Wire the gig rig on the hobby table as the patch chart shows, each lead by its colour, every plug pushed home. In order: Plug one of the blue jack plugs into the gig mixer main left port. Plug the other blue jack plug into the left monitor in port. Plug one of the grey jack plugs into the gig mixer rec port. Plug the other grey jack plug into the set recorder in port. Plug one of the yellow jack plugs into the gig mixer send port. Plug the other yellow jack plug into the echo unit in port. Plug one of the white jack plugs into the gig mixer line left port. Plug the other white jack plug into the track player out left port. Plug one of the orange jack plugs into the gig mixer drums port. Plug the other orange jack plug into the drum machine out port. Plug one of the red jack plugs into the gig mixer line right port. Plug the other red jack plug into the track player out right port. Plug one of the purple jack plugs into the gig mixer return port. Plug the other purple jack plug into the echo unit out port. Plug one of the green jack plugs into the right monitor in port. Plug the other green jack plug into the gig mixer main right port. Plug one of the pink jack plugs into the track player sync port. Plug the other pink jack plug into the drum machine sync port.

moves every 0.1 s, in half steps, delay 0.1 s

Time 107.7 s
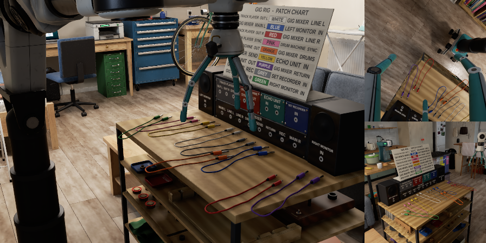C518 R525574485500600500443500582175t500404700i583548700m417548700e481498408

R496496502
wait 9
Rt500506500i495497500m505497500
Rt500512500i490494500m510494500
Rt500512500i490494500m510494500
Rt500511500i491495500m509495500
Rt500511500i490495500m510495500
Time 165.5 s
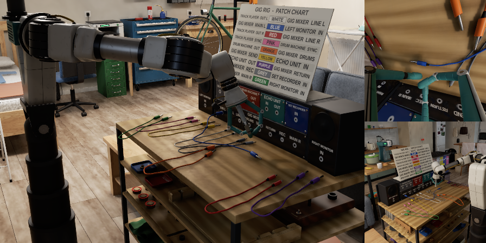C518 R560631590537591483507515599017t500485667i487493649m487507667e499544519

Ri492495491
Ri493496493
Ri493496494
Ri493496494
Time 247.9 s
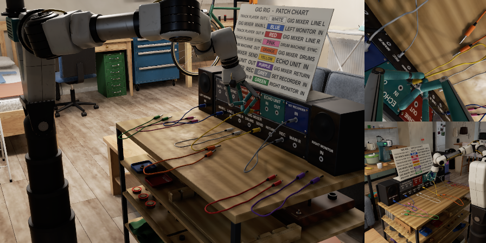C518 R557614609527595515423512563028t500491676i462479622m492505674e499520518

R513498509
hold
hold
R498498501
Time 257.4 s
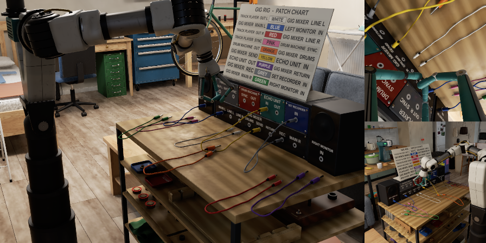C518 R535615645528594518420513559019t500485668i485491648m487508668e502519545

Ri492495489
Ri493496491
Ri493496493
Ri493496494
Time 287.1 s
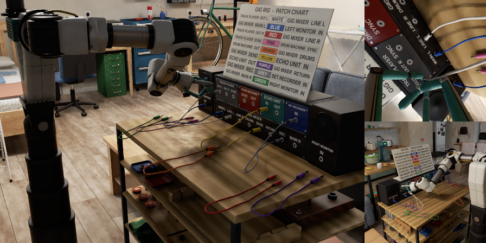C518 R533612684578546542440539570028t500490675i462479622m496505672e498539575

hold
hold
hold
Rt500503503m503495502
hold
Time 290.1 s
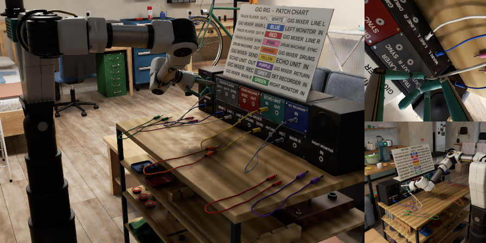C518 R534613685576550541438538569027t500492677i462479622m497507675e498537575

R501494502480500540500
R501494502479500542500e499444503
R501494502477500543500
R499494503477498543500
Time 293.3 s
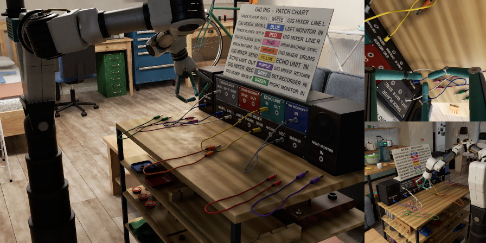C518 R516610636532591526414517549017t500485667i512507667m487507667e501516531

R506502358499488503500
R506502358499488503500
R505504360501486502500e434540340
R504512363500486500500e425550345
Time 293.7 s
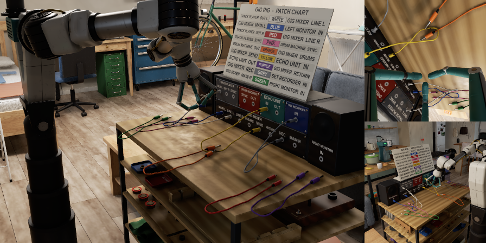C518 R517611613529591528411515543016t500485667i512507667m487507667e493519505

R502532371500486500500
R500552381500488500500e423562380
R496572392500488500500e424560400
R495580402500490500500
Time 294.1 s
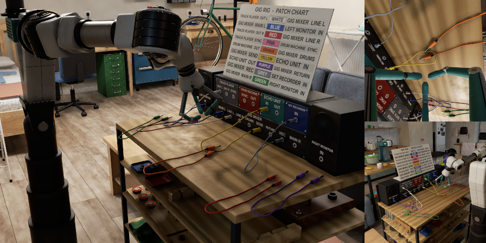C518 R518618593527591531408515536016t500485667i512507667m487507667e481529484

R494570422500490500500
R494554445
R495530469
hold
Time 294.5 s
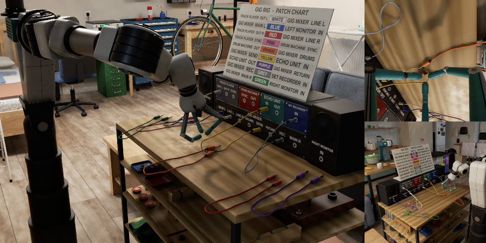C518 R517628582525591532406515532016t500485667i512507667m487507667e474533476

hold
hold
hold
Ri494496503
Ri488493493
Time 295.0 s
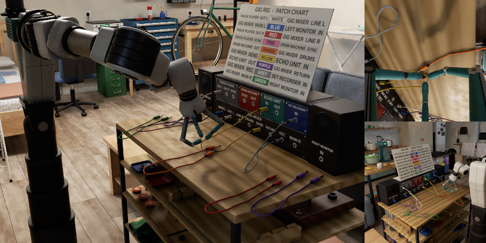C518 R517629582525591532406515532016t500485667i511506668m487507667e474534476

Ri488493492
Ri488493491
Ri489494490
Ri489494490
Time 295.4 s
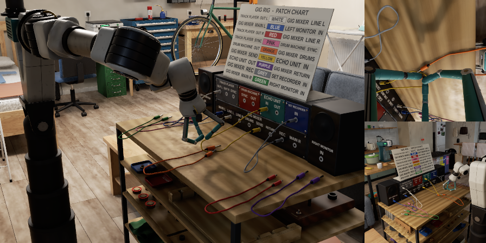C518 R517629582525591532406515532012t500485667i493496655m487507667e474534476

Ri490494489
Ri491495489
Ri491495489
Ri492496491
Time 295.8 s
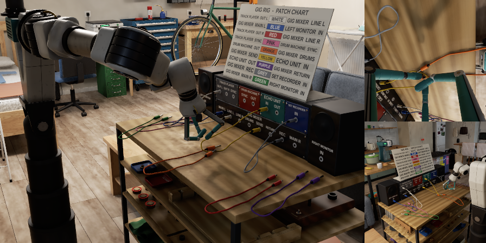C518 R517629582525591532406515532020t500485667i483490643m487507667e474534476

Ri493496493
Ri493496494
Ri493496494
Ri493496494
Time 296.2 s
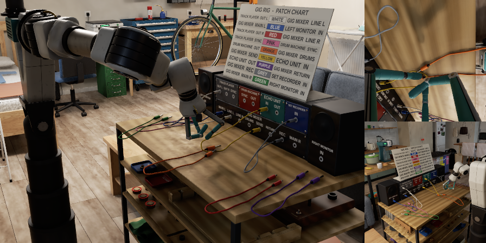C518 R517629582525591532406515532028t500485667i472484633m487507667e474534476

R496506502i497498497
R496518502i497498497
R496538502i497498497
R499556503
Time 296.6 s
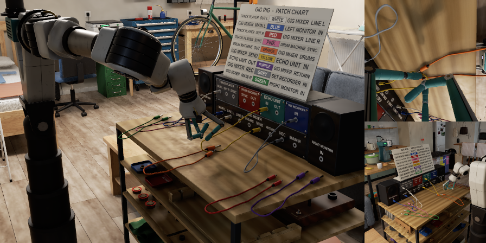C518 R517632582525591532406515532031t500485667i468482630m487507667e474534476

R499564503i497498497e511524512
R499560503i497498497e507530510
R498548505i497499497
R500536504i497499496
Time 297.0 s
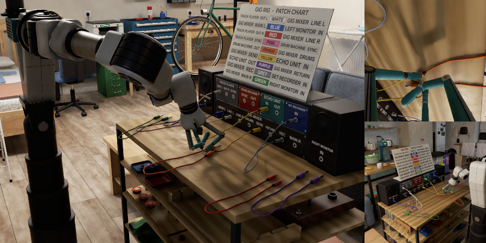C518 R518642582525591532406515532034t500485667i465480626m487507667e476538479

R500526504i497499496
R501516506
Ri499499499
hold
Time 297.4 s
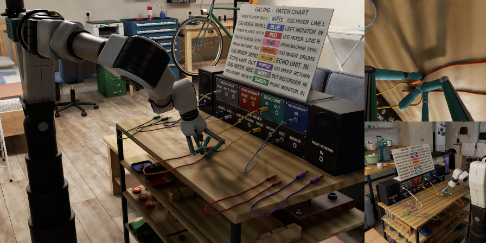C518 R518646583525591532406515532036t500485667i462478622m487507667e478540480

hold
R498498501
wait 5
Rt500502502m503498502
hold
Rt500502502
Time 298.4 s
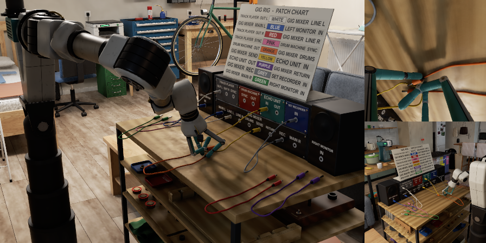C518 R518646583525591532406515532033t500487669i462478622m490506669e478540480

Rt500502502m503499502
Rt500502502m503499502
Rt500502502m503498502
Rt500502502m503498500
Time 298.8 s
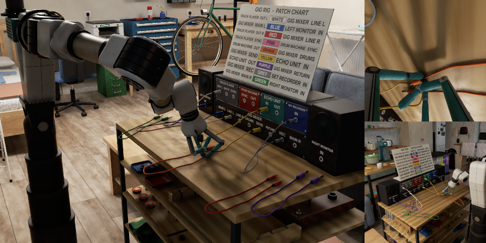C518 R518646583525591532406515532030t500489671i462478622m492505671e478540480

Rt500502502m504497500
Rt500502502
Rt500502502m503497499
Rt500502502
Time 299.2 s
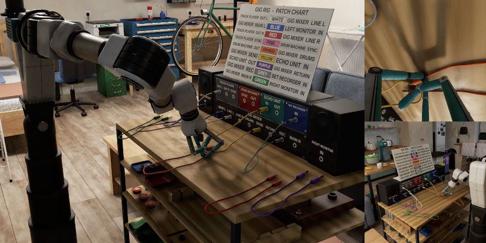C518 R518645583525591532406515532028t500490674i462478622m494505672e478540480

Rt500502502
Rm503496498
Rt500502501
hold
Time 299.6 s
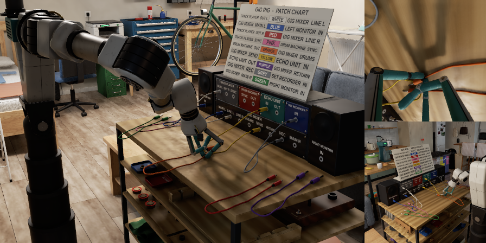C518 R518645583526591532406515532028t500491675i462478622m494505673e478540480

hold
R497502504
R497498504
R495490503
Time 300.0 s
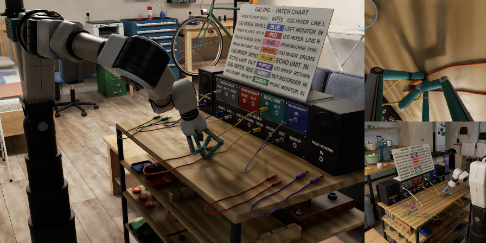C518 R518645583525591532406515532028t500491675i462478622m494505673e478540480

R495480503
R496472502t500502499
R496470502
R496478502
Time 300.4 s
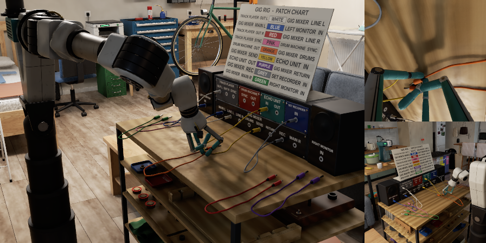C518 R518641583525591532406515532028t500490676i462478622m494505673e477539479

R498486501
hold
hold
hold
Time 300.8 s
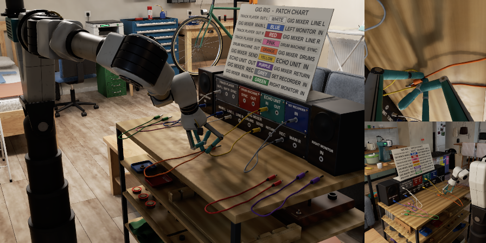C518 R518640583525591532406515532028t500490676i462478622m494505673e477538479

hold
hold
hold
hold
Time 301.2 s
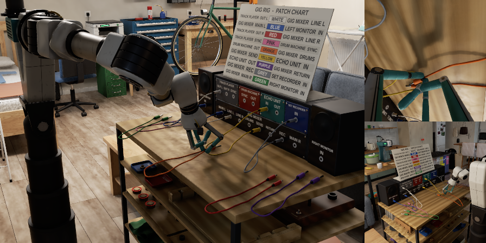C518 R518640583525591532406515532028t500490676i462478622m494505673e477538479

R495486503
R491472505
R485448514500504500500
R477430530500508500500
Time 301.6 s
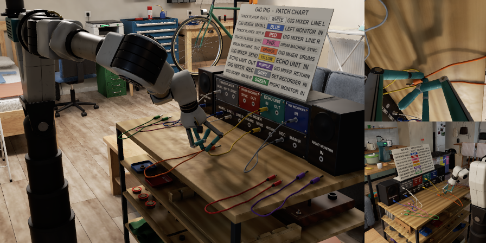C518 R517635584526591532407515533028t500490676i462478622m494505673e476538478

R467428559498512501500
R465438590498514501500e555488564
R462456616498514501500e577492598
R466470632498516501500e585492618
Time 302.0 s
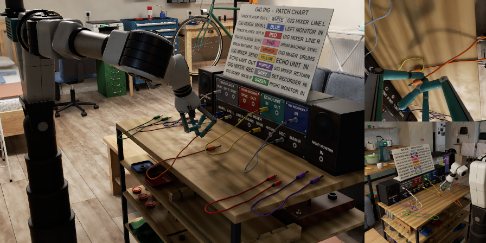C518 R513627595527592530409514539028t500490676i462478622m494505673e484536487

R480480632498516501500e580496625
R503488624499516503500e567496623
R543498606501516502500e551498613
R580508591500516500500
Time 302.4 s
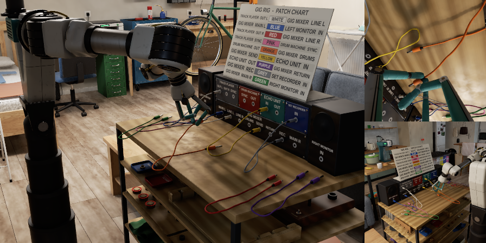C518 R515625617529592526413514548028t500490676i462478622m494505673e496535508

R606512576500518500500
R615510567500518500500
R605486547500518500500
R586462528500516500500
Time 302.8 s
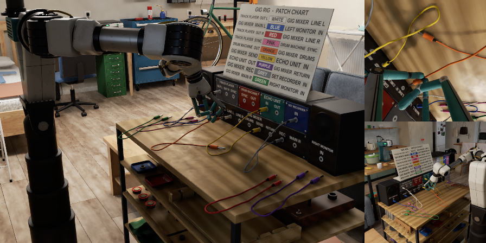C518 R533626627531592522418514556028t500490676i462478622m494505673e500535522

R564454510500516500500
R543468501500516500500e503482510
R535514507500516500500e505504522
R531558518500516500500e507528541
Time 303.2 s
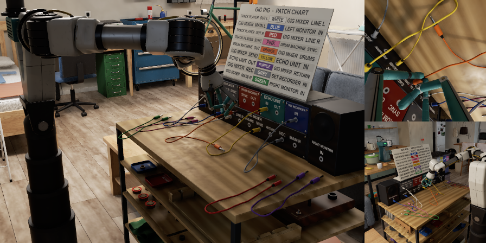C518 R541623628532593520423513563028t500490676i462478622m494505673e501533526

R532582527500512500500e508542550
R530580527499508498500
R524558521
R519534515
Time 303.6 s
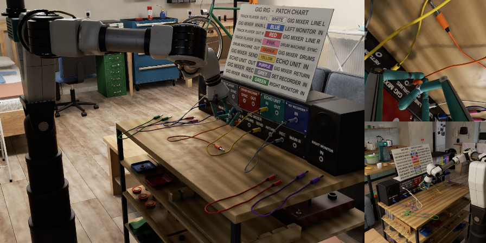C518 R546635632533593518426513566028t500490676i462478622m494505673e502539534

R511516508502502499500
hold
hold
hold
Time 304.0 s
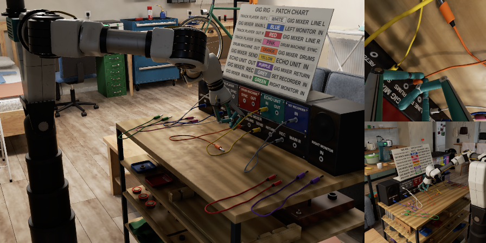C518 R547637633533593518427513567028t500490676i462478622m494505673e502540535

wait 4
R501498502499500498500
R505498504
R510500506501498497500
R513500507501498497500
R512498505
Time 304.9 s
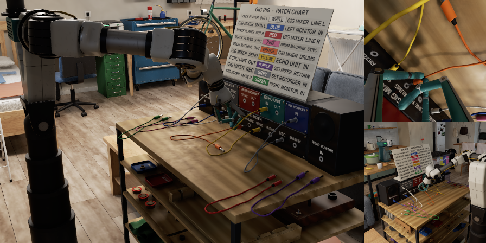C518 R549637633534592518427514567028t500490676i462478622m494505673e502541536

R510496506501500497500
R510496506
R510498506
R507498505
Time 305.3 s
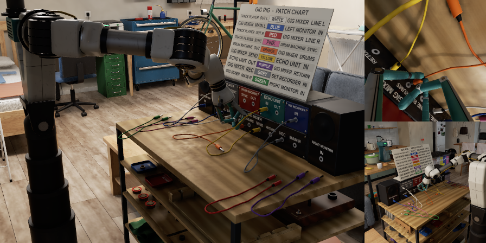C518 R551637634535592519427514567028t500490676i462478622m494505673e502541537

R505498504
hold
R499496503
hold
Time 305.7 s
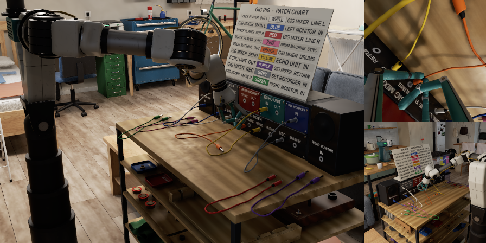C518 R552638635535592519427514567028t500490676i462478622m494505673e502541537

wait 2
R501496502
R505498504
R507498505
R511498508
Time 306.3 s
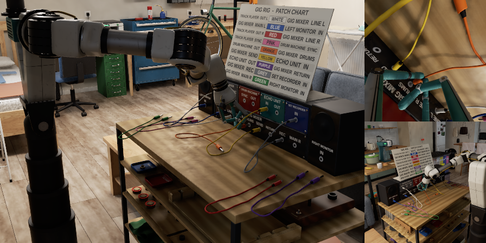C518 R553637635535592519427514567028t500490676i462478622m495505673e502541538

R513496509
R514496511
R516496510
R513496509
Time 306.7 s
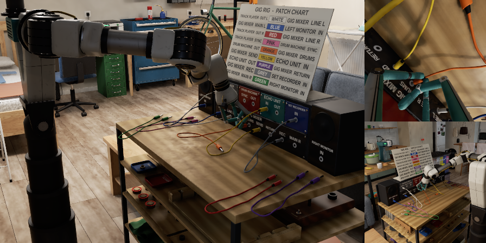C518 R554638636535592519427514567027t500491675i462478622m495505673e503542540

R516494510t500501500
R517494511
R520494512t500500501
R521494514
